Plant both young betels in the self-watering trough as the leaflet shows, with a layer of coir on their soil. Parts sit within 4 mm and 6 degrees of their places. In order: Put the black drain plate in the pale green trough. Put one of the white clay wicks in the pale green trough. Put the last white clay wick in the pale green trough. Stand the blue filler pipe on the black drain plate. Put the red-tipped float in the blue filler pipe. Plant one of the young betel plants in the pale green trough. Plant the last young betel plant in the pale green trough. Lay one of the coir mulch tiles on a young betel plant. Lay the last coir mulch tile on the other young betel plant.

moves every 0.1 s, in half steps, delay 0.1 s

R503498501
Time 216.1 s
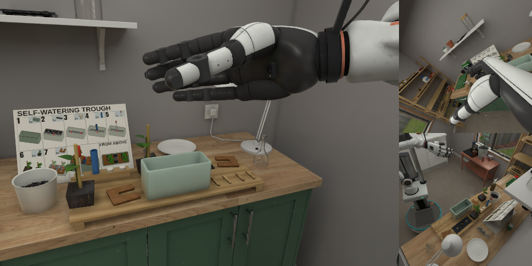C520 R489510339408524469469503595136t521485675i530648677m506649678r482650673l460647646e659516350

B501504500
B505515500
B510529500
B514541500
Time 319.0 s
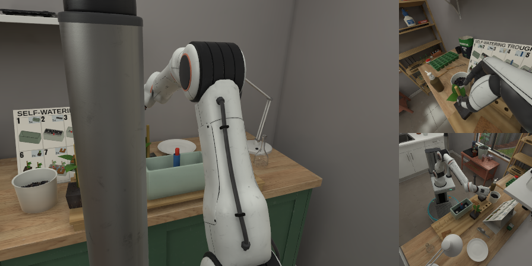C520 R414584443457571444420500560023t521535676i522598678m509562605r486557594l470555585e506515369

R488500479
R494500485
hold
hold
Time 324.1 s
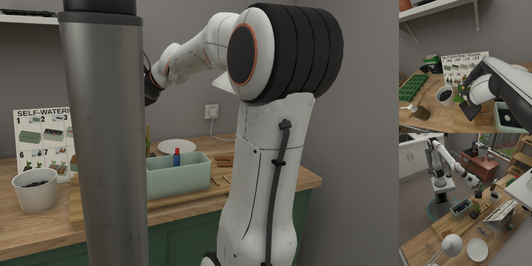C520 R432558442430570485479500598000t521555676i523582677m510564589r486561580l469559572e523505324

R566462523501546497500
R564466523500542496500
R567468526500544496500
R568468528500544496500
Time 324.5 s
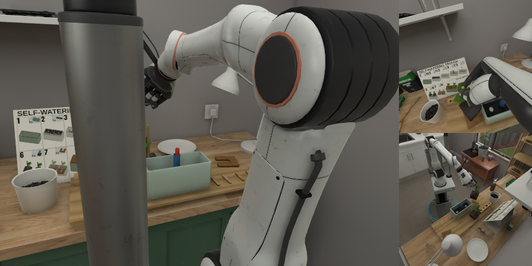C520 R446551447429570510515501599000t521555676i523582677m510564589r486561580l469559572e528506311

R571468531501546497500
R572470533501546497500
R575470536499548496500
R576468538499550496500
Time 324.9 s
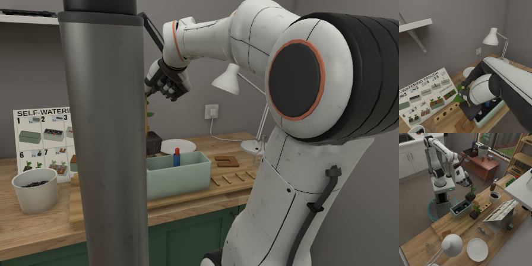C520 R460545454435570530543501590000t521555676i523582677m510564589r486561580l469559572e530507307

R573470535500552496500
R569474532500554496500
R565478532501556497500
R558486530501554497500
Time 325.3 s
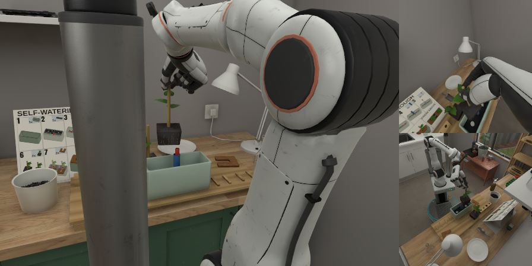C520 R479538463454571553577502564000t521555676i523582677m510564589r486561580l469559572e529506312

R549492524501554497500
R543500518500556496500
R533510514499556496500
R528518511499558498500t503510497i501490497
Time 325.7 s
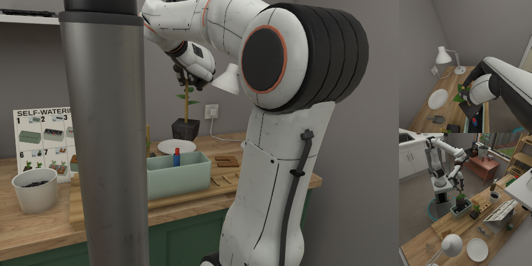C520 R490537468475571566594502534000t521555676i523582677m510564589r486561580l469559572e524505323

R519526506499556498500
R511532502499554498500
R504534499501552497500
R500536496499548498500
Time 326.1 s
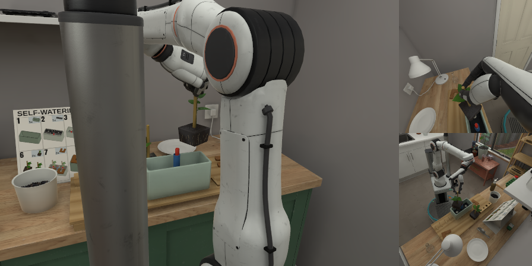C520 R498542470508571570599502487000t522555676i523582677m510564589r486561580l469559572e514505339

R498534494499542498500
R499530496499534498500
R498524494499526498500
R500520494500520500500
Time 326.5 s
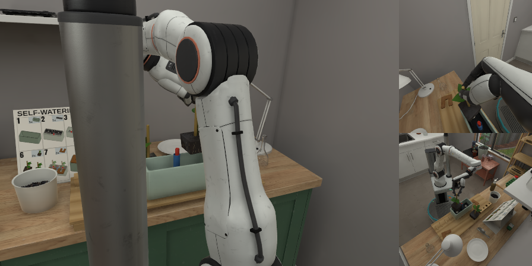C520 R498550469530571564590501457000t522555676i523582677m510564589r486561580l469559572e505509353

R500514496500514500500
R501506497500508500500
R501502497500504500500
hold
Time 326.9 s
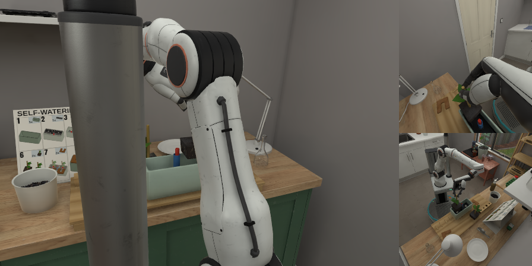C520 R498553468537571560585501447000t522555676i523582677m510564589r486561580l469559572e502512358

hold
R501504497
R501512497500498500500
R501516497500496500500
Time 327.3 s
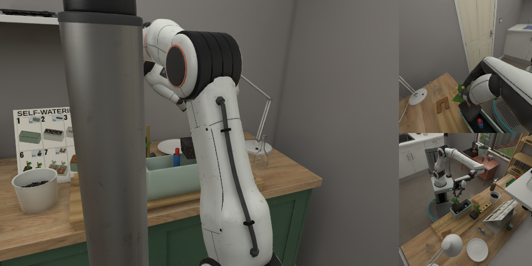C520 R498554468537571560585501447000t522555676i523582677m510564589r486561580l469559572e501512358

R501516497
R501524497500498500500
R502532499500496500500
R501534497
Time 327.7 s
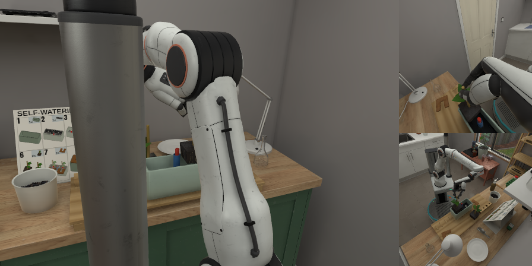C520 R498559468536571561586500448000t522555676i523582677m510564589r486561580l469559572e502512358

R502534495
R503530497
R503526497t501510497
R503520497
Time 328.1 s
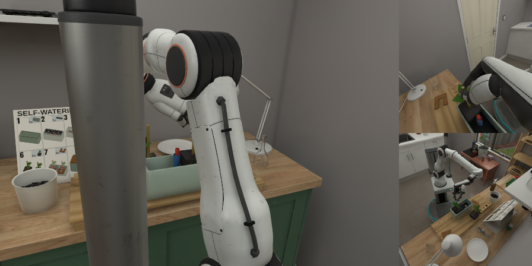C520 R497566468535571561586500450000t522555676i523582678m510564589r486561580l469559572e502512358

R501516497
R501510497
R503504497
R503500497499498503500
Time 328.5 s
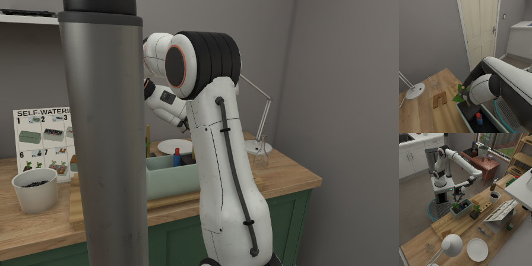C520 R497571468535571561586500450000t522555676i523582677m510564589r486561580l469559572e501512358

hold
hold
Rt500508498i501493498
Rt500503499i500497499
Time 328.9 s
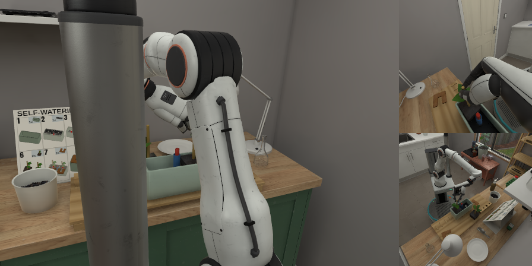C520 R497571468534571561587501450000t522555676i523582677m510564589r486561580l469559572e502512358

Rt500499500i500501500
Rt500499500i500501500
Rt500498500i500502500
R504500499t500498500i500502500
Rt500493500i499506500m500499502r500499502l500499502
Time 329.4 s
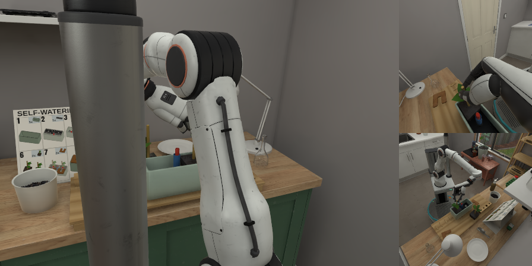C520 R497571468534571561587501450000t522553676i523584678m510564589r486561580l469559572e502512358

Rt500487500i499512500m500500503r500500505
Rt500486500i499512500m500499510r500498505l501497507
Ri499507500m499499507r500495506l501499504
Rt500495500m500497507r500497506l502497505
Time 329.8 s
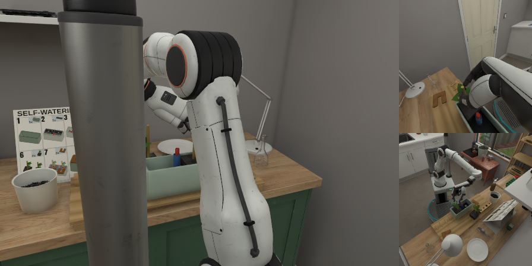C520 R498571468534571561587501450017t522541676i522595678m510563593r486560584l469557576e502512358

Rm500498506r500498505l501498504
R501498497m500499505l501498504
R499494492r500500503
R495490487m499501502l500501502
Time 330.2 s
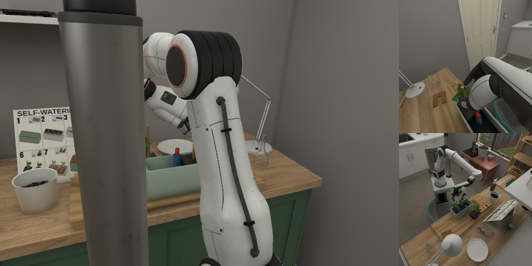C520 R497571468534571561587501450021t522536676i521598678m509560602r486556591l470554582e502512358

R494488485r500501502
R498490488m500501502r500501502l500501502
R500494494m500502502
hold
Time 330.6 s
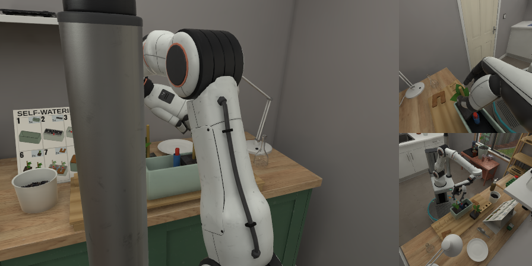C520 R496570466534571561587501450022t522536676i521598678m509560604r486557593l470555584e502511356

hold
hold
R494484485
R481472471
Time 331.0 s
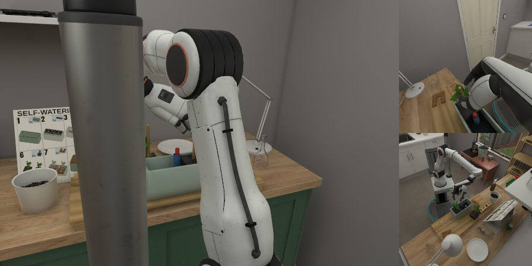C520 R496569466534571561587501450023t522536676i521598678m509562605r486557594l470555585e502511356

R451482471502498499500
R424504483501496497500
R407524509499494498500
R404536529500492500500
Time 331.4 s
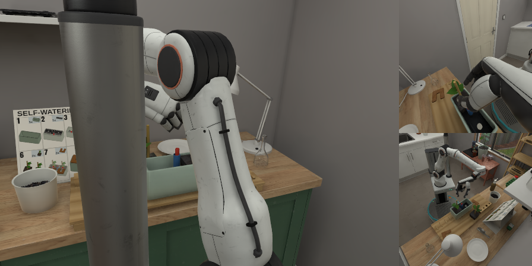C520 R485566461534571562588501452023t522536676i521598678m509562605r486557594l470555585e499512356

R405542543503488501500
R410542544503486501500
R416542539501488502500
R423542535501488502500
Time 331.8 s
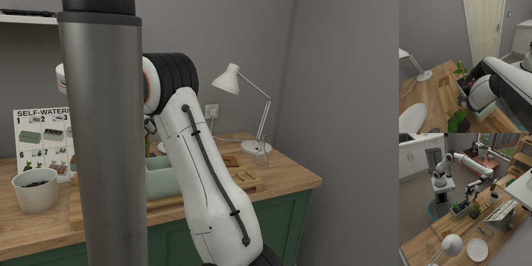C520 R464575469530571564590500457023t522536676i521598678m509562605r486557594l470555585e485521366

R445534524503490501500
R464522513
R485508506
R498500501501496502500
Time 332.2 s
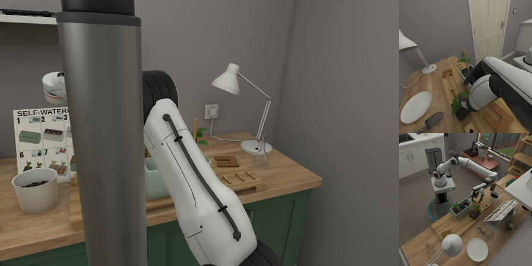C520 R450583475527570566592500462023t522536676i521598678m509562605r486557594l470555585e476530372

hold
hold
R507502512
R513506529
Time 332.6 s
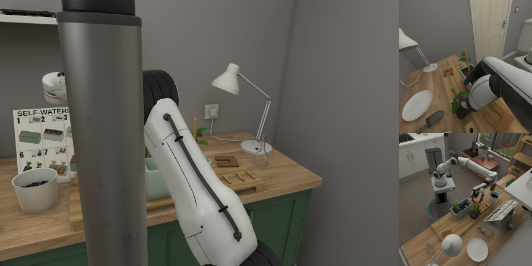C520 R450583475525570566593501463023t522536676i521598678m509562605r486557594l470555585e476529371

R516508537
R515506535
R512502527
R511502519
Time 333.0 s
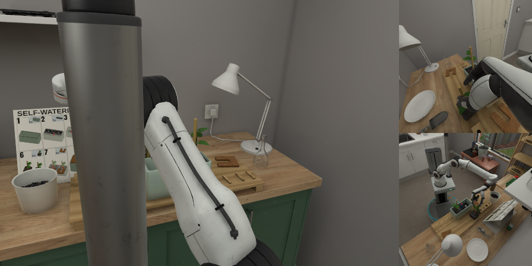C520 R452585483526570566593501463023t522536676i521598678m509562605r486557594l470555585e476533376

R507500508
hold
R501498497
hold
hold
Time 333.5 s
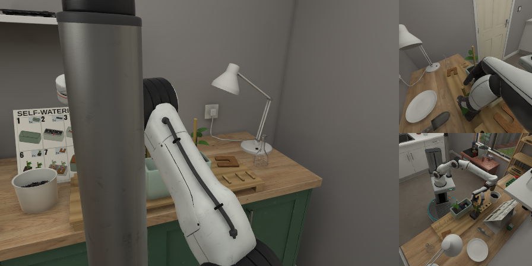C520 R453585486525570566593501463023t522536676i521598678m509562605r486557594l470555585e476534377

R505496496
Rt500502500i500498500
R505496496t500504500i500496500
hold
Rt500503500i500496500
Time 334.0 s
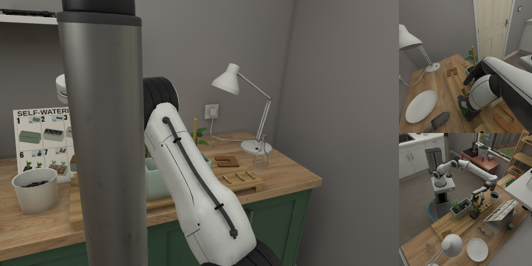C520 R454585486525570566593501464020t522538676i521597678m509562605r486557594l470555585e476533377

Rt500503500i500496500
Rt500503500i500496500
Rt499503500i500495500
Rt499503500i500495500
